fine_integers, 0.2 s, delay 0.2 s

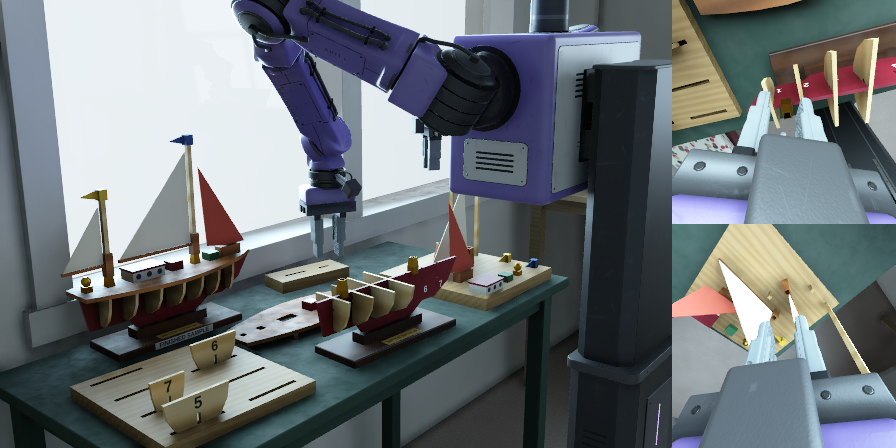R 524 -368 281, 0 0 -100, 81 -58 0, 24. L 399 151 204, 1 -1 -100, -48 -88 0, 30. Base. Camera -538 1189 598, 64 -73 -24, -75 -66 -2
52414,-36761,28084,27954,14331,3,2431,39903,15065,20361,30364,-7799,122,2990,0,0,0

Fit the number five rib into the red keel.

52426,-36749,28110,27957,14322,15,2431,39071,26365,19399,28309,-13666,-3,2990,-1,0,-2
